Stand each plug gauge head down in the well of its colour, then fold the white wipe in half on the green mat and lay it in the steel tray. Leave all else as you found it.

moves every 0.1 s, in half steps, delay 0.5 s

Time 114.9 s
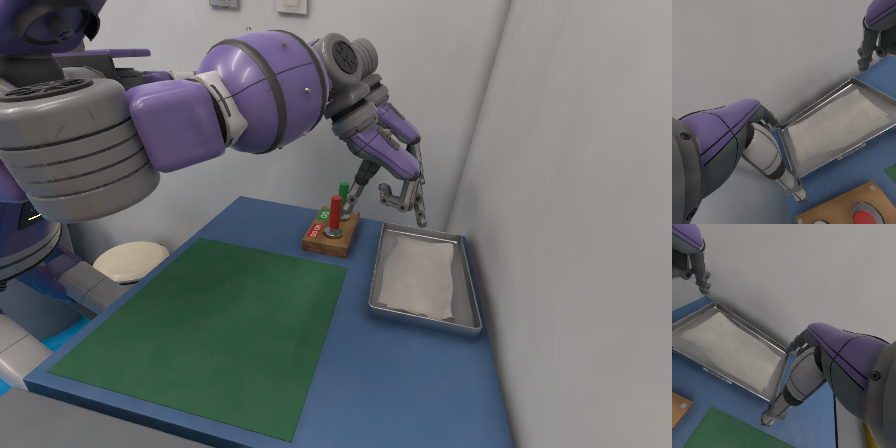C529 R527558367500600500598500478071t515488623i515606624m506543574r490540566e453523315 L536558411500600500402500521072t515512623i515395624m507456574r490460566e465527472

done
